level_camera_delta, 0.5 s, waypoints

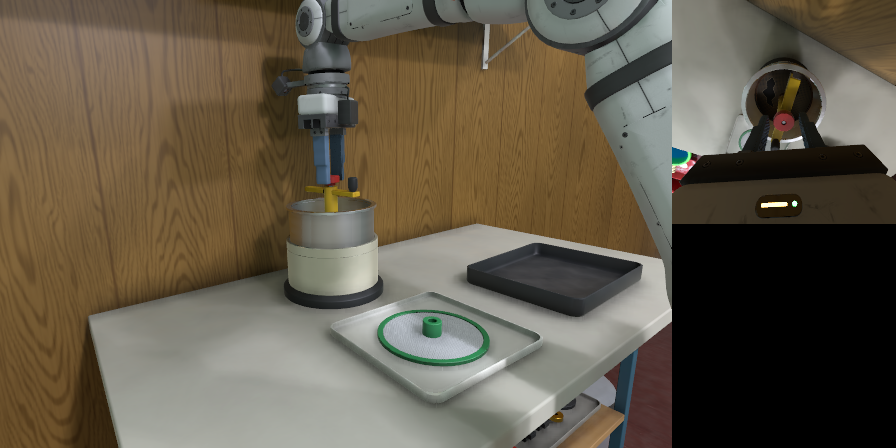R -10 67 657, 1 100 0, 42 0 91, 42. Camera 262, -1 22 98, 100 3 0

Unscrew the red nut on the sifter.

R500501500500500500476
